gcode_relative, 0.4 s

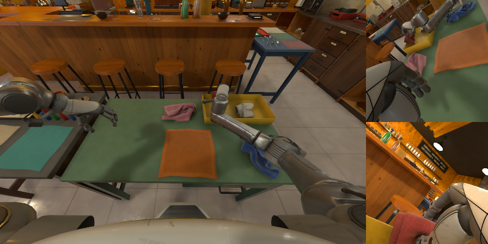R 814 -254 899, 60 -24 -76, 71 -28 65, 12, tips 16 34 135, 24 62 136, 6 63 136, -12 60 131. L 451 341 1002, 0 0 -100, -50 87 0, 71, tips 12 -8 134, 25 -94 136, 6 -95 135, -12 -95 131. Base. Head 0 50. Camera 132 1 1415, 64 0 -77, 0 -100 0

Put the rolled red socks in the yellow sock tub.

T1 G91 G1 X3.9 Y-1.9 Z-7.0 A0.3 B-0.6 C0.1 S0.0
T2 G91 G1 X0.0 Y0.0 Z0.0 A0.0 B0.0 C0.0 S70.8
